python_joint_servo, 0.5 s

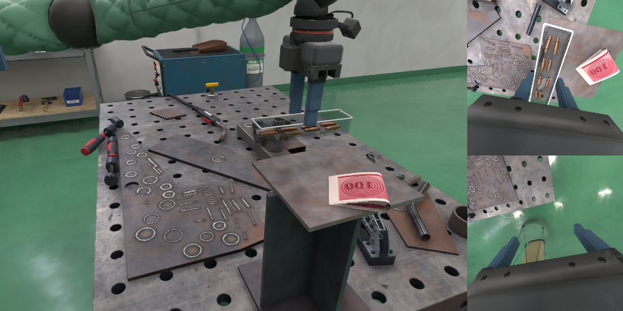R joints 91 64 -59 126 111 -115 67, 555 -324 496, 0 0 -100, 0 -100 0, 110. L joints 93 -7 -77 43 83 -101 47, 960 -212 367, -1 0 -100, -4 -100 0, 44. Torso joints 660. Camera 675 -659 564, 29 83 -48, 94 -34 0
right.servo_j([1.597, 1.115, -1.025, 2.201, 1.931, -2.014, 1.169])
right.gripper.move(0.110)
left.servo_j([1.626, -0.116, -1.347, 0.755, 1.449, -1.757, 0.823])
left.gripper.move(0.044)
torso.move(0.660)

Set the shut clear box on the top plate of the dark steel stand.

right.servo_j([1.598, 1.112, -1.026, 2.202, 1.931, -2.014, 1.174])
left.servo_j([1.610, -0.202, -1.348, 0.622, 1.414, -1.713, 0.838])
left.gripper.move(0.033)
